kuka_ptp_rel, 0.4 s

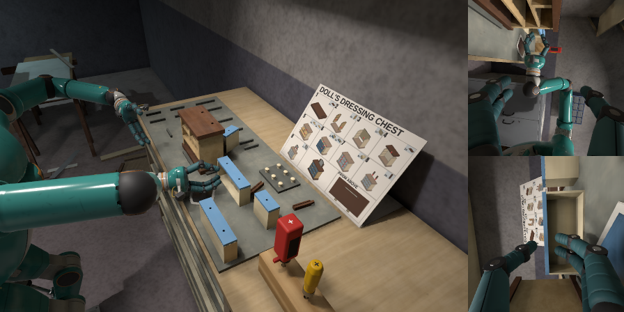R joints 113 43 -112 107 -1 -103 -52, 652 -141 88, 97 -25 0, 0 -1 -100, 27, tips 0 -23 146, 12 22 147, -12 21 147. L joints 54 81 -32 114 -19 34 -85, 493 117 165, 20 -97 -11, 3 -11 99, 110, tips 0 64 146, 12 -63 147, -12 -62 147. Torso joints 378. Base. Camera 392 -797 689, 36 72 -60, 89 -45 0

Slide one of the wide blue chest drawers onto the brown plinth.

R: PTP_REL {A1 0.03, A2 0.10, A3 0.08, A4 -1.50, A5 0.00, A6 1.61, A7 -0.05}
R: GRIP(27.6)
L: PTP_REL {A1 0.06, A2 -0.01, A3 -0.04, A4 -0.02, A5 -0.03, A6 -0.01, A7 0.04}
L: GRIP(110.3)
